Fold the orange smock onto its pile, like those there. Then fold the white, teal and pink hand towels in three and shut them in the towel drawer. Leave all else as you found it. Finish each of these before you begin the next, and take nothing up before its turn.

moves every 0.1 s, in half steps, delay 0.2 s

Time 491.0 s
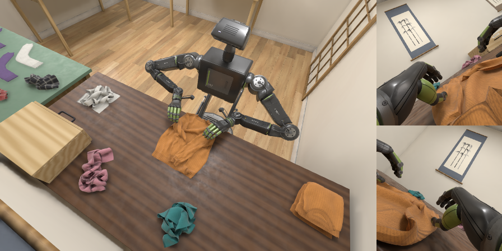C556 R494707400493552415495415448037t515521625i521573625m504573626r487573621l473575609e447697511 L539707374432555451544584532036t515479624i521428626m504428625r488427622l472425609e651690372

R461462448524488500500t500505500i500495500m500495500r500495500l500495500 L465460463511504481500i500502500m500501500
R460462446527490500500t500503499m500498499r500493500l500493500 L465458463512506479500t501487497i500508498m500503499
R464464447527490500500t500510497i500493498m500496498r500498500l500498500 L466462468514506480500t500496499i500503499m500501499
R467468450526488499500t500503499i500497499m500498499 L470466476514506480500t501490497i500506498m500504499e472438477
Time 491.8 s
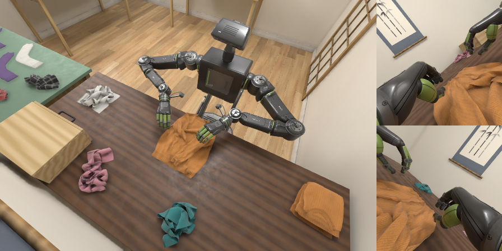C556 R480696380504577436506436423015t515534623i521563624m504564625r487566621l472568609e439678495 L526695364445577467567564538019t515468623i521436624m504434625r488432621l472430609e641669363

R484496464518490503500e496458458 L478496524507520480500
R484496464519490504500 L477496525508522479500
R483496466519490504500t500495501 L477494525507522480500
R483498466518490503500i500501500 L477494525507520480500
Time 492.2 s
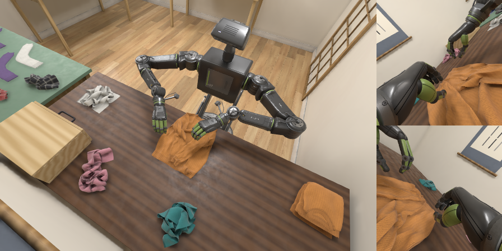C556 R476696373506585448513447416018t515531624i521564625m504564625r487566621l472568609e438669486 L521694369454586479581551530025t515473625i521433625m504433625r488432621l472430609e635659361

R483498466518492503500 L479496526507520480500
R484496467518492503500 L479494526507520480500e462444502
R487498466518490503500 L477496528508520481500e458446504
R487500466519488504500 L477498533507520480500
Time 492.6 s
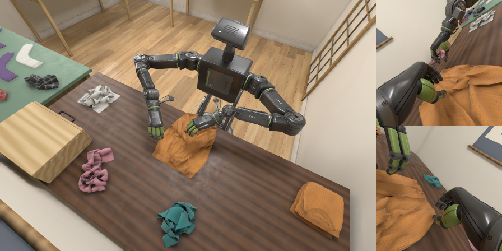C556 R473696366507591459519458411022t515528624i521565625m504565626r487566621l472568609e438664479 L517694374463592489590538520025t515473625i521433625m504433625r488432621l472430609e629651360

R489506467518486506500 L479506544504522481500
R492512470517484507500 L481512558500524483500
R494518471519484508500 L479514566497526483500
R495520472519484508500 L480516569498526482500
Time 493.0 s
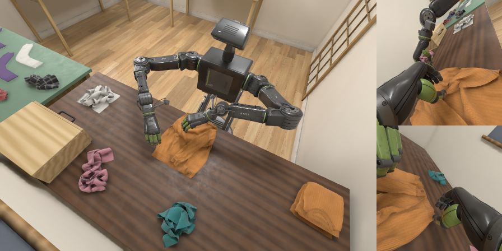C556 R470697359508596473528472408022t515528625i521565625m504565626r487566621l472568609e441662467 L512694382476597498597524506025t515473625i521433625m504433625r488432621l472430609e619641361

R495520472519484508500 L480518569500526483500
R495520472519482511500 L482518570499528484500e433492511
R495520472517482510500 L482518570499528484500
R496516475517484507500 L483516564499524484500
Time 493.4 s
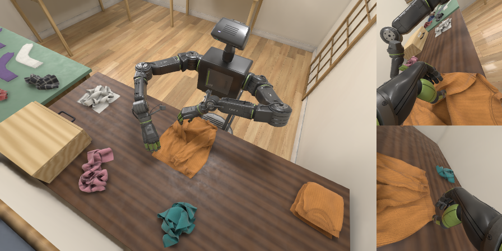C556 R468702353505599488540487410022t515528625i521565625m504565626r487566621l472568609e446663455 L507698396489599500599511487025t515473625i521433625m504433625r488432621l472430609e605638362

R498510486511490505500 L490510542500514490500
hold
hold
hold
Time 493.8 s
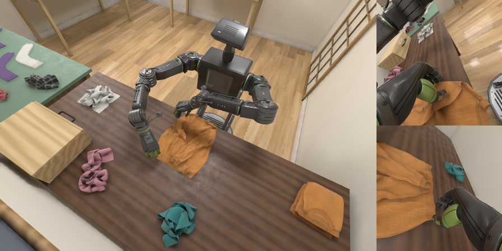C556 R467706348500600500551500414022t515528625i521565625m504565626r487566621l472568609e453663443 L504702409500600500595500470025t515473625i521433625m504433625r488432621l472430609e592638365

hold
hold
R504498501
hold
hold
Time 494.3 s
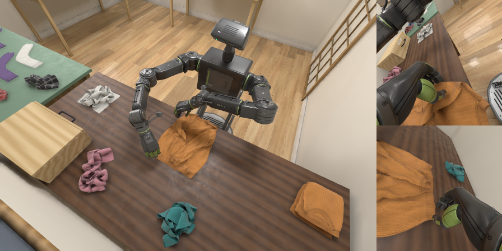C556 R467706349500600500551500414022t515528625i521565625m504565626r487566621l472568609e453663443 L504702409500600501595500470025t515473625i521433625m504433625r488432621l472430609e592638365

hold
R507514505 L501520506496500495500
R510530507e497510505 L500544510494502488500
R510540507e496510502 L498554513495502487500
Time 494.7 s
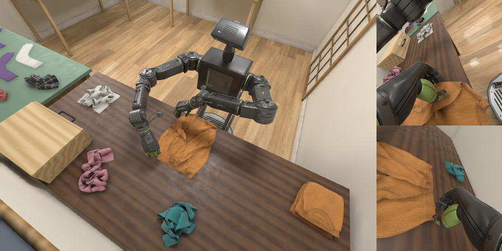C556 R467707349500600500551500414022t515528625i521565625m504565626r487566621l472568609e453663443 L504704409501600500595499470025t515473625i521433625m504433625r488432621l472430609e591638365

R511536505e499514502 L496548512497500488500
R509522504 L500528507
L502508504497500498500
hold
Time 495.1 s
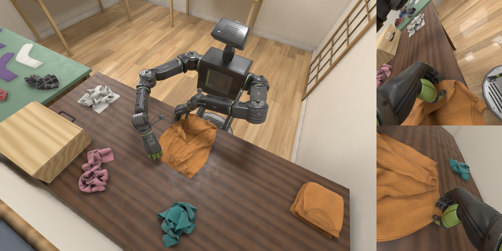C556 R469715350500600500551500414022t515528625i521565625m504565626r487566621l472568609e452666444 L503714411510599497595490470025t515473625i521433625m504433625r488432621l472430609e584640367

L502498501500500500500
hold
hold
hold
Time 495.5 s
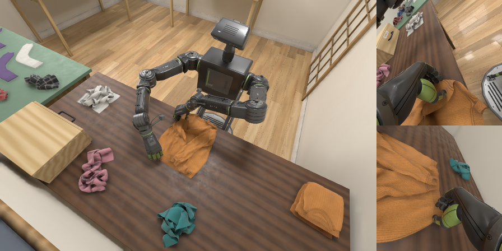C556 R469714350500600500551500414022t515528625i521565625m504565626r487566621l472568609e452666444 L503714411510599496595489470025t515473625i521433625m504433625r488432621l472430609e583640367

R503500502 L503500500
R503502502 L503502500
R502504501 L504504501
R502504501 L504504501
R502504501 L503504500
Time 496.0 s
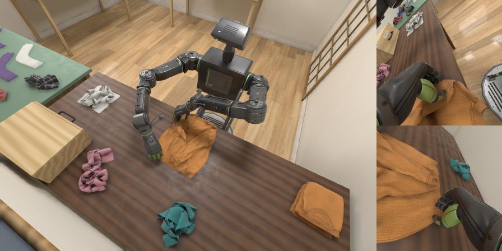C556 R469715350500600500551500414022t515528624i521565625m504565626r487566621l472568609e452666444 L504714411510599496595489470025t515473625i521433625m504433625r488432621l472430609e583640367

R502506501m499501500 L502504501
L502504501
L502504501
Ri501501501 L503504500
